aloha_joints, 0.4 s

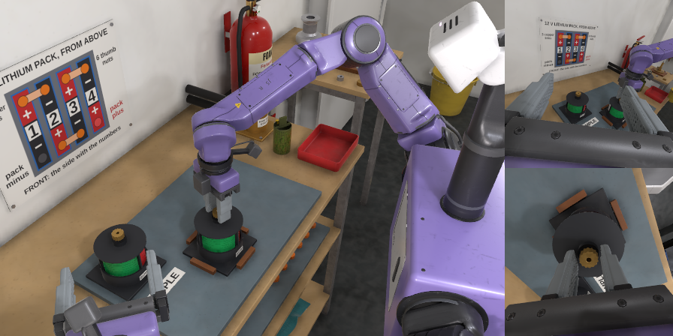R joints 142 12 43 93 121 80 150, 496 -63 135, 1 0 -100, -82 57 -1, 34. L joints 139 90 65 105 -6 -58 140, 508 304 365, 52 -85 -7, -85 -52 0, 94. Torso joints 671. Base. Camera 234 631 849, 20 -75 -63, -97 -26 0
[2.419, 1.578, 1.135, 1.830, -0.098, -1.014, 2.443, 1.00, 2.472, 0.203, 0.754, 1.619, 2.115, 1.390, 2.613, 0.36, 0.671, 0.000, 0.000, 0.000]

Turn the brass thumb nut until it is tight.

[2.420, 1.578, 1.136, 1.832, -0.100, -1.012, 2.445, 1.00, 2.596, 0.313, 0.769, 1.723, 2.072, 1.364, 2.540, 0.74, 0.671, 0.000, 0.000, 0.000]
